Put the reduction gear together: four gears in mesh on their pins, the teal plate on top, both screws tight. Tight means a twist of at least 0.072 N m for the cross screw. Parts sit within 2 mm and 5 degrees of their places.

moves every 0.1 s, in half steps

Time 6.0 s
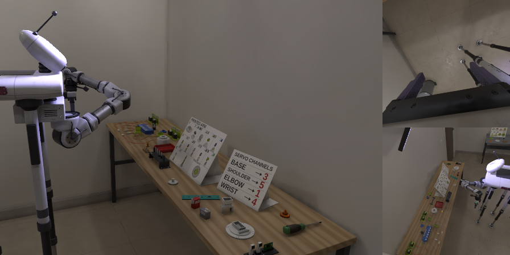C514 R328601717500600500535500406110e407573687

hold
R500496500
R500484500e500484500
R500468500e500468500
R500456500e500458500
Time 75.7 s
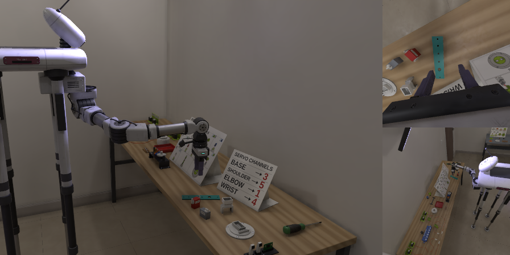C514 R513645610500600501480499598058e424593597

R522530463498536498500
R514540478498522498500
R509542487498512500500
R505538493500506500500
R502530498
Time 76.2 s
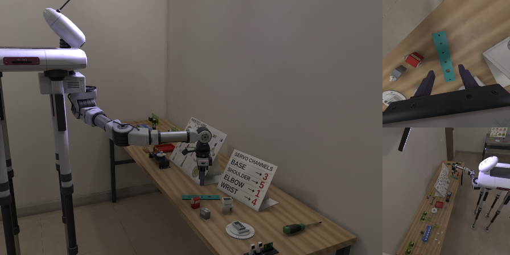C514 R516655605500600501496499600058e426597600

R500516500
hold
hold
R500518500
R500538498
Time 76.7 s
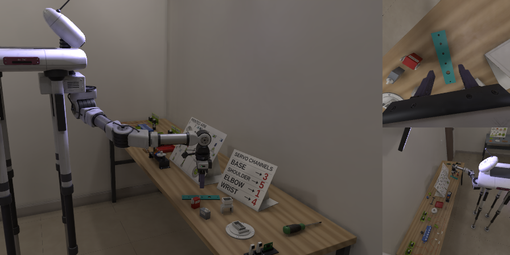C514 R516658605500600500496500600058e426599600

R500552498
R500554498498500500500
R500550498
R500540498
R502532500
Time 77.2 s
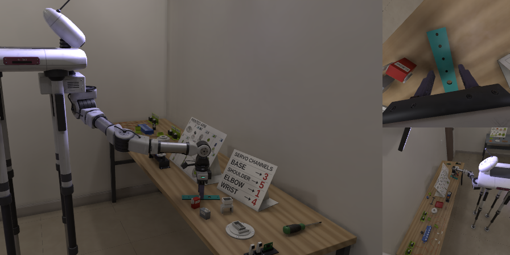C514 R516672604500600500496500600058e426604602

R500526500
R500516500
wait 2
R500500500500500500460
R500500500500500500460
R500500500500500500460
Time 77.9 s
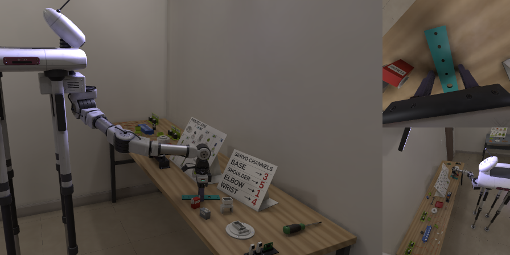C514 R516675604500600500496500600058e427606603

hold
R500500500500500500460
R500500500500500500490
R500500500500500500490
R500500500500500500490
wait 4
R500482500
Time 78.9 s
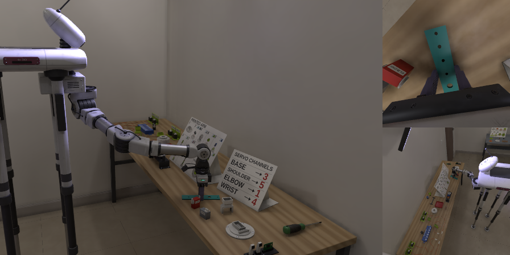C514 R516674604500600500496500600039e427606603

R500464500
R500446498
R500440500
R500448500
R500464500
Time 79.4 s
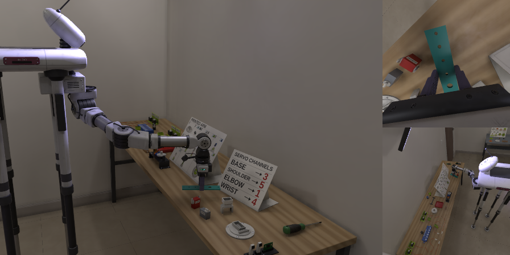C514 R516661604500600500496500600039e426600601

R500484500
hold
hold
R500482500
R498462502
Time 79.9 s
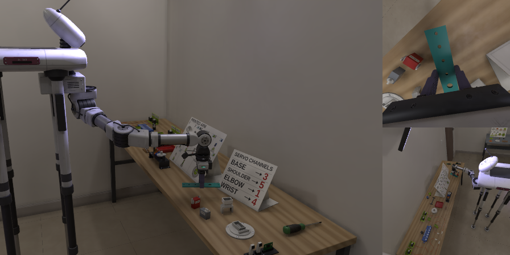C514 R516657604500600500496500600039e426598600

R495444509500504500500
R488438520500506500500
R480444537500510500500e486488486
R470458554500516502500e486498488
R460476573500522502500e482506486
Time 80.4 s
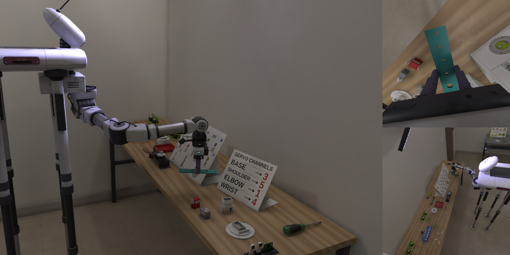C514 R511643614500600499506501600039e423594597

R454488586500526500500e482516488
R449498593502528502500
R447500595502528502500
R447502597500528502500e498494496
R447500597500528502500e504486500
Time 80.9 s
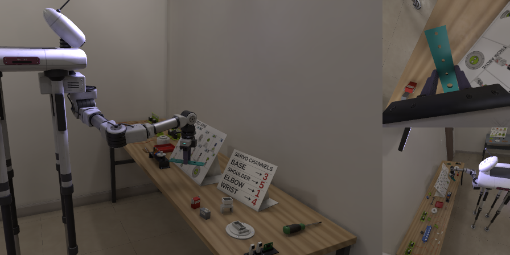C514 R498643637500600499529501596039e420597594

R449500597502528502500e507498505
R449500597502528502500e513486509
R447502597500530502500e518484512
R447500595500530500500
R447500597502528500500
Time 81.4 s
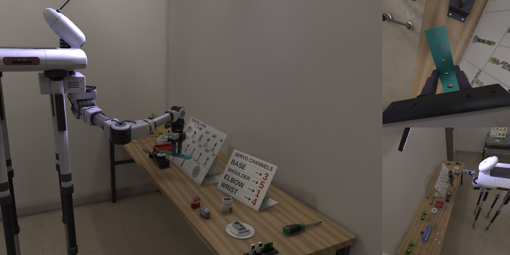C514 R483642666500600500556500583039e424594597

R449500597502528502500
R449500595500528502500
R447500595500528500500
R447500595500528500500e539480544
R449500595500528500500e542474549
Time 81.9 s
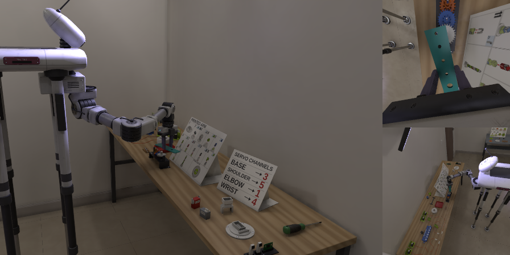C514 R468643692499600500576501565039e434594608

R449500595502530500500
R449502593502528502500
R455506582500524502500
R464514567500520500500
R475528545502514500500
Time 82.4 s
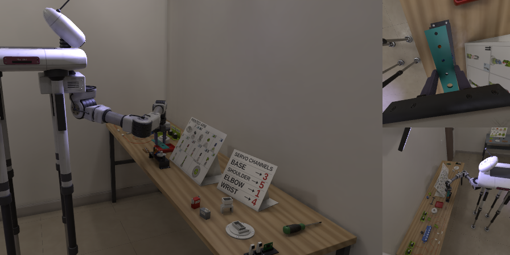C514 R456645714499600500589501546039e443594624

R487538526502508500500
R495536511
R498528504
R498516500
R500506500
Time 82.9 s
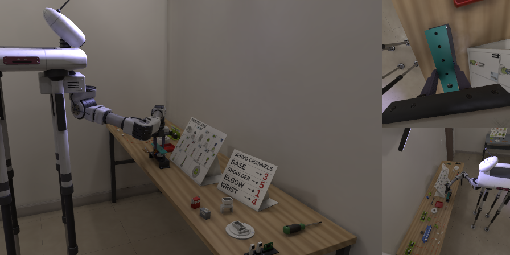C514 R455652716499600501590500544039e444598627

hold
hold
hold
R500502498498502500500
R500506498
R500508500
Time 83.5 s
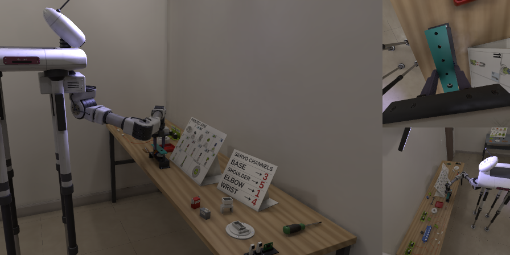C514 R455653716499600500590501543039e444598627

R500508500500500502500
hold
hold
R500500500
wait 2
R500506500
R500510500
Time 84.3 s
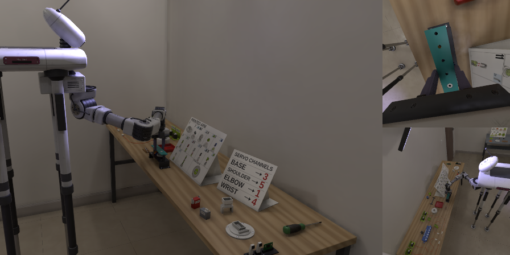C514 R455655716498600500590502543039e444599627

R500512500
R500512500
hold
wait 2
R500500500500500500515
R500500500500500500510
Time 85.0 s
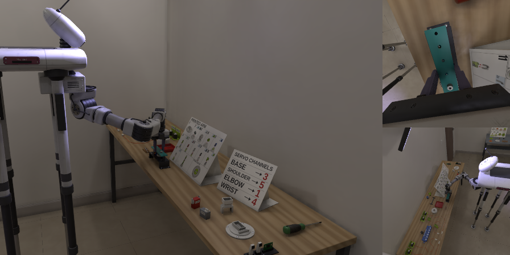C514 R455657716498600500590502543039e443600627

hold
hold
hold
hold
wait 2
R500486500
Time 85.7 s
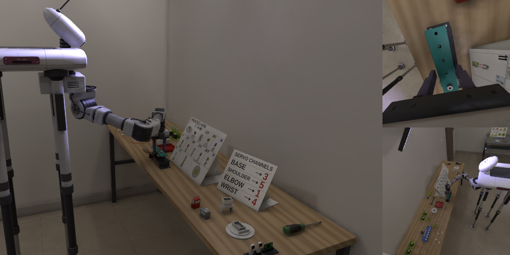C514 R455657716498600500590502543049e443600627

R500468502
R495454509500498500500
R488448520500496500469
R478456539500494500500
R470470556500490498500
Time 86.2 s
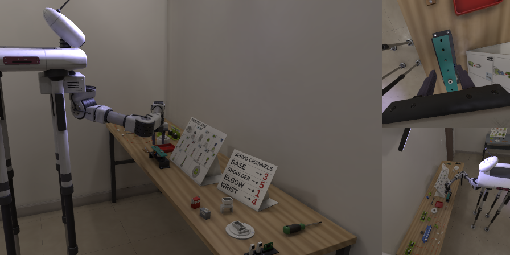C514 R453646721499600500589501546042e446595631

R460484571500488498500e523498572
R453494582500486500500
R452500588500486500500
R452500588500486500500
R452500586500484500500
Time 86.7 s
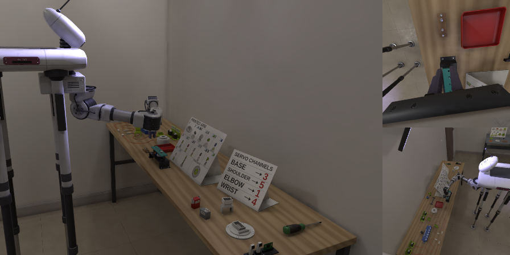C514 R441644743499600499582501557018e452593654

R454502584502484498500
R455510580502486498500
R460518571500488500500
R469532558500490500500
R475546543502492500500
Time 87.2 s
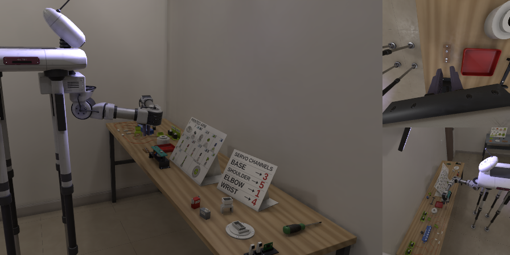C514 R430647762500600499575501566018e451594677

R483556526
R491556513500498500500
R497544506
R498530502
R500516500e498516496
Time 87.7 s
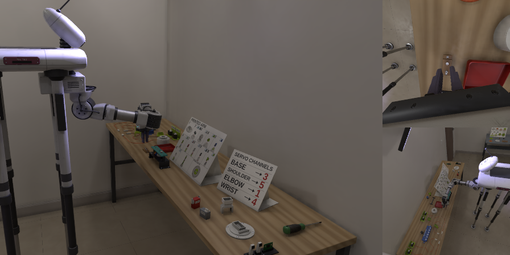C514 R427661768500600499573501568018e449600681

hold
hold
hold
R500514502
R502530504
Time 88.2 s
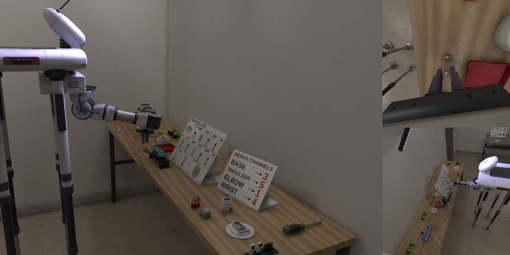C514 R427662768500600500573500568018e449601680

R502534504502500500500
R500532502
R500526500
R500520500
R500512500
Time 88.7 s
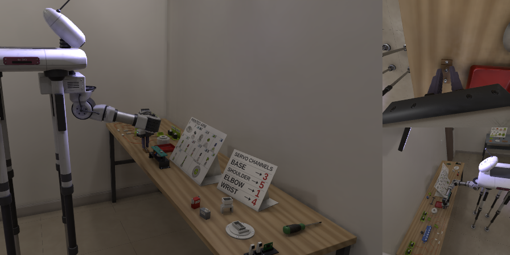C514 R428670768500600500573500568018e448605680

R500504500
hold
hold
hold
R500500500500500500482
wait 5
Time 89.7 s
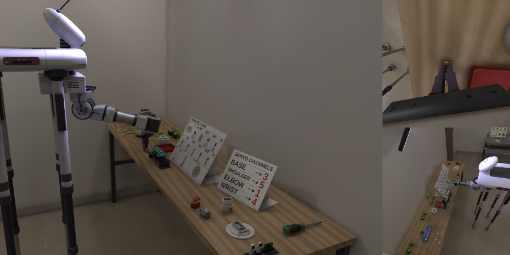C514 R428671768500600500573500568008e448605680

hold
hold
R500484500
R500464500
R502444498500498500500
R504432496500494500500
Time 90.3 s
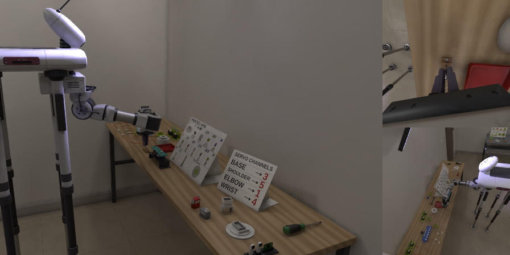C514 R428665768500600500573500568008e449602680

R507430489498486500500
R512434480498478500500
R517446472500470500500
R522460463500462500500
R527474455500452500500
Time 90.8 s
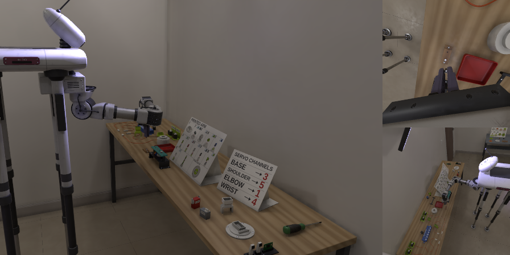C514 R431648762500600500554499584008e451593674

R530484448498442500500
R532492444498438500500
R534496444500436500500e501498439
R533498442500436500500e498500436
R533498442500436500500e496496436
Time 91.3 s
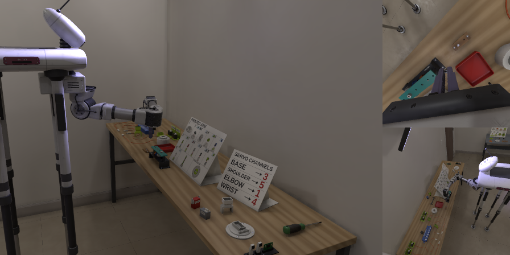C514 R439645748500600501505499600008e452591657

R532500446498440500500e495494444
R529504452498446500500
R520516465500462500500
R512528480500478500500
R505532491500488500500
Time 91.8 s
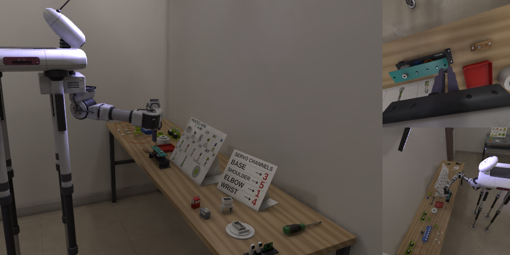C514 R446648735500600500459500591008e451591645

R504526496
R500514498
hold
hold
hold
hold
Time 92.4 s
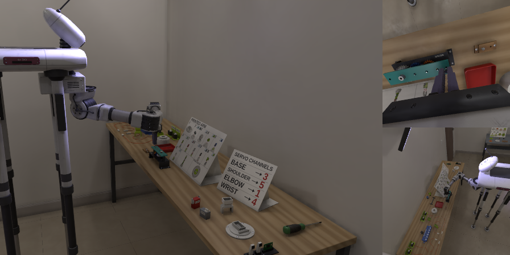C514 R447652735500600500457500590008e451592645

R500504502
R500508502
R500508500
R500506500
R500506500
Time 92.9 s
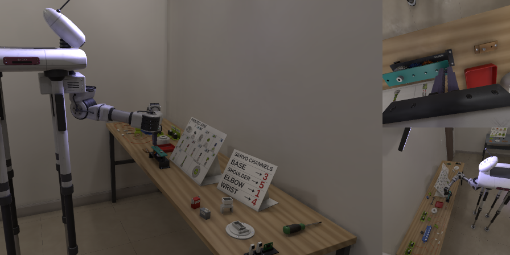C514 R447653735500600500457500590008e450593645

R500508500
hold
hold
hold
R500504500
R500508500
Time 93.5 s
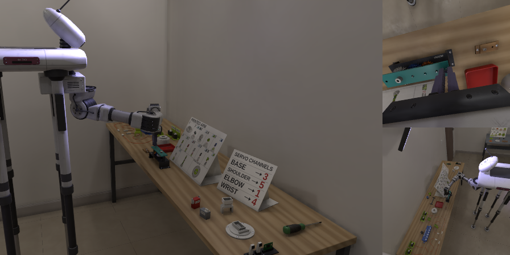C514 R447654735500600500457500590008e450594645

hold
hold
R500502500498546500500
R500502500500592500500
R500502500500608500500e496524498
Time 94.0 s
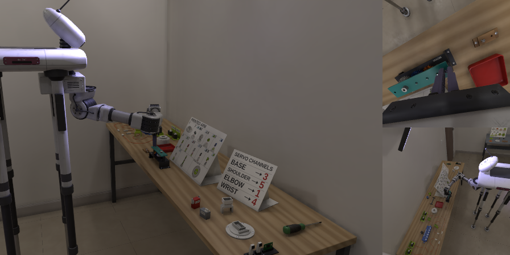C514 R446655735500600500489500599008e450595645

R500502500500610500500
R500502500500610500500
R500502500500610500500
R500502500500610500500
R500502500500602500500
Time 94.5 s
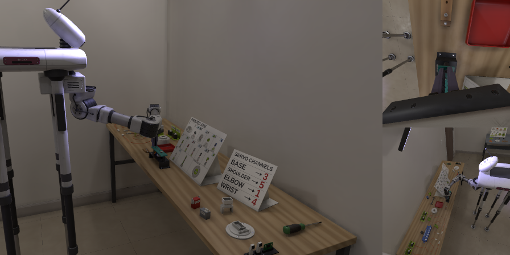C514 R446655735500600500580500560008e449601645

R500500500500564500500
R500496502
hold
hold
R500496500502500500515
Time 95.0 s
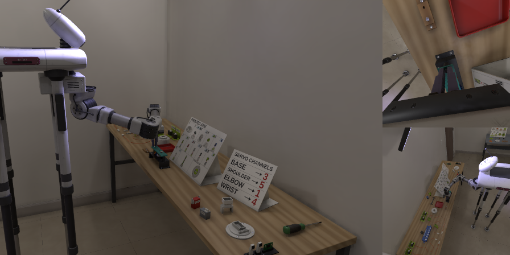C514 R446655735500600499593500536008e449602645

R500496500502500500506
hold
hold
hold
hold
hold
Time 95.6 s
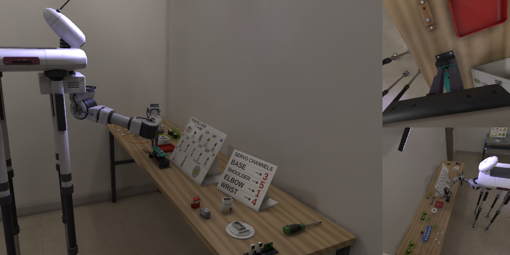C514 R446654735500600500593500536014e449602645

hold
R500486500
R500468502500496500504e503492506
R498458504500486500500
R495456509500474500500
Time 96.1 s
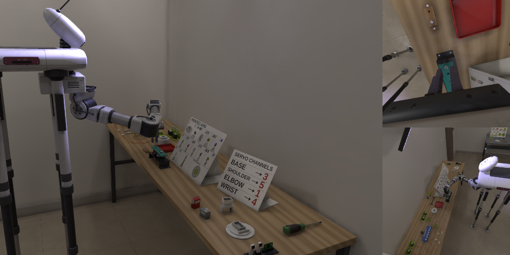C514 R446648736500600500590500543018e449600646

R490468515498456500500
R487482524500436500500
R485494528500424500500
R485498528500420500500
R483500528500420500500
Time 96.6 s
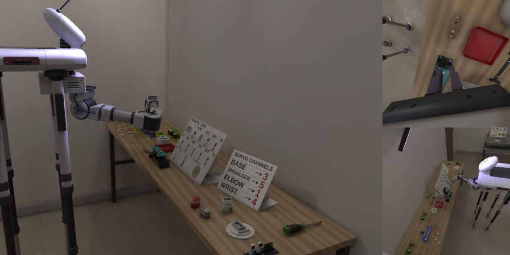C514 R442644742500600500546500589018e451595652

R483502526500420500500e503494528
R483500528500418500500e503496528
R483500528500418500500e502496532
R483500528500418500500
R483500528500418500500
